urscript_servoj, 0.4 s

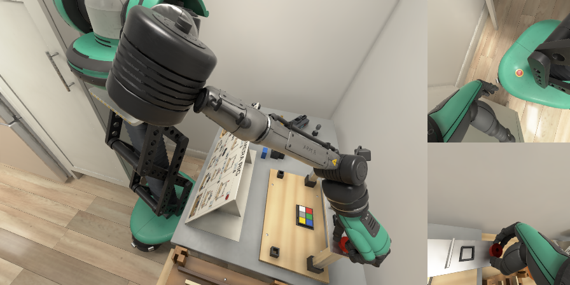R joints 74 140 -110 102 52 -43 84, -3 -751 1021, 0 -2 -100, -12 -99 2, 22, tips 16 27 124, 24 65 126, 6 63 125, -10 43 56, -22 41 51. L joints -1 8 -4 22 31 -27 -37, 70 271 516, -64 5 -76, -74 23 64, 96, tips 15 12 123, 21 -106 124, 4 -106 125, -13 -107 122, -28 -104 102. Torso joints 410. Base. Camera -311 -604 1484, 54 44 -72, 65 -76 3
servoj([1.2931, 2.4493, -1.9179, 1.7722, 0.9014, -0.7571, 1.4653]) # right
rq_move(197) # right
set_thumb([0.016, 0.027, 0.124]) # right
set_index([0.024, 0.065, 0.126]) # right
set_middle([0.006, 0.063, 0.125]) # right
set_ring([-0.010, 0.043, 0.056]) # right
set_little([-0.022, 0.041, 0.051]) # right
servoj([-0.0145, 0.1409, -0.0645, 0.3770, 0.5458, -0.4712, -0.6526]) # left
rq_move(0) # left
set_thumb([0.015, 0.012, 0.123]) # left
set_index([0.021, -0.106, 0.124]) # left
set_middle([0.004, -0.106, 0.125]) # left
set_ring([-0.013, -0.107, 0.122]) # left
set_little([-0.028, -0.104, 0.102]) # left
set_torso([0.410])
set_base([0.000, 0.000, 0.0000])

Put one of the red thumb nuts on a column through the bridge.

servoj([1.2959, 2.4427, -1.9218, 1.7656, 0.8996, -0.7556, 1.4675]) # right
rq_move(237) # right
set_thumb([0.019, 0.049, 0.117]) # right
set_index([0.022, 0.050, 0.121]) # right
set_middle([0.006, 0.055, 0.122]) # right
set_little([-0.021, 0.041, 0.051]) # right
set_base([0.000, 0.000, 0.0001])
